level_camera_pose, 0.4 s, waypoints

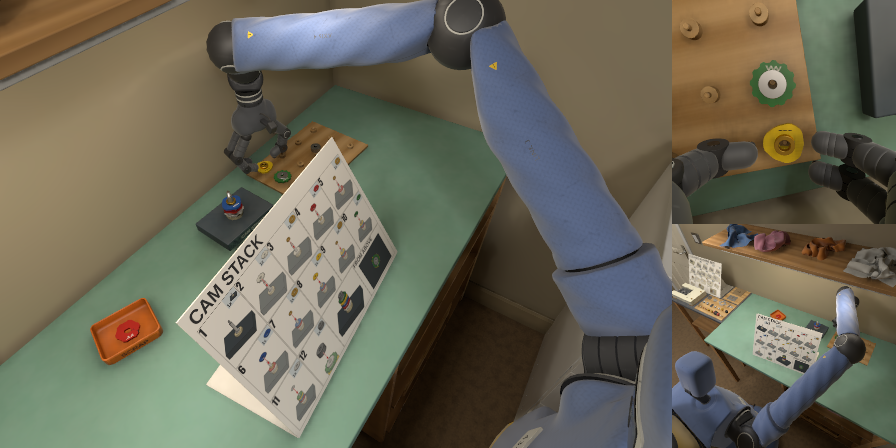R -212 702 837, 0 100 -1, -78 -1 -63, 47, tips 0 -36 159, 15 34 160, -15 34 161. Base. Camera 738, -3 75 66, 100 3 0
R447675459500600499422499437047t500500500i500500500m500500500 B500500500

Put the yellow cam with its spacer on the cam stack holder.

R447680459500600499422500437047
